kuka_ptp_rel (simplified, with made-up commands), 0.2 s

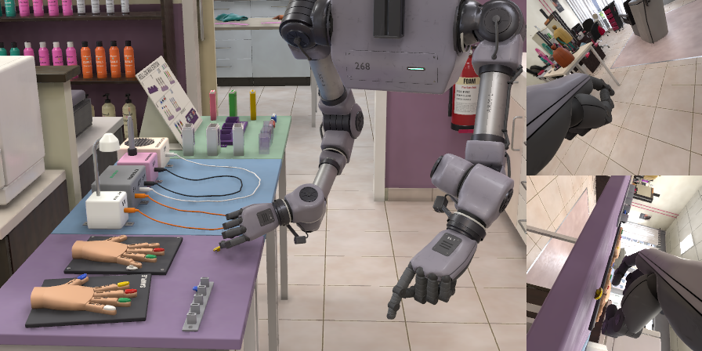R joints -40 -4 99 -107 -47 52, 241 -354 30, 8 -92 -38, 99 3 14, 18, tips 15 23 108, 23 70 109, 5 44 74, -11 40 66, -27 37 60. L joints 23 1 94 22 -79 -20, 598 211 125, 4 -12 -99, -91 42 -9, 0, tips 27 -83 88, 26 -110 121, 5 -41 64, -11 -37 59, -27 -37 55. Torso joints 498. Base. Camera 1790 492 739, -86 -41 -30, -42 91 -2

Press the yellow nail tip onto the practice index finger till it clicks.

R: PTP_REL {A1 -0.34, A2 0.13, A3 0.97, A4 1.67, A5 0.98, A6 -1.17}
R: GRIP(18.5)
